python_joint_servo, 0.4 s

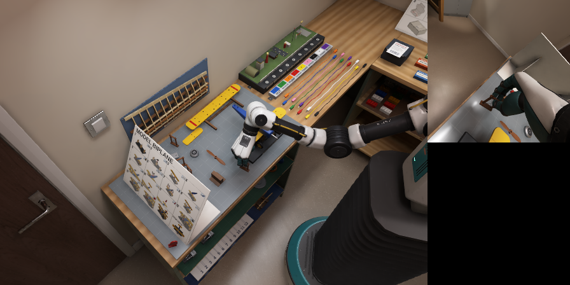R joints 45 -7 67 31 -97 -62, 588 -67 989, 0 2 -100, 28 96 2, 1, tips 15 38 124, 24 55 126, 7 54 126, -10 43 56, -22 42 51. Torso joints 449. Base. Camera 510 576 2071, 17 -54 -82, -97 -25 -4
arm.servo_j([0.789, -0.119, 1.165, 0.535, -1.687, -1.075])
arm.gripper.move(0.001)
arm.move_thumb(0.015, 0.038, 0.124)
arm.move_index(0.024, 0.055, 0.126)
arm.move_middle(0.007, 0.054, 0.126)
arm.move_ring(-0.010, 0.043, 0.056)
arm.move_little(-0.022, 0.042, 0.051)
torso.move(0.449)
base.move(0.000, 0.000, 0.000)

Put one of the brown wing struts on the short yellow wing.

arm.servo_j([0.842, 0.020, 1.349, 0.696, -1.864, -0.903])
arm.gripper.move(0.000)
arm.move_thumb(0.016, 0.050, 0.120)
arm.move_index(0.023, 0.049, 0.124)
arm.move_middle(0.005, 0.048, 0.123)
arm.move_ring(-0.010, 0.044, 0.055)
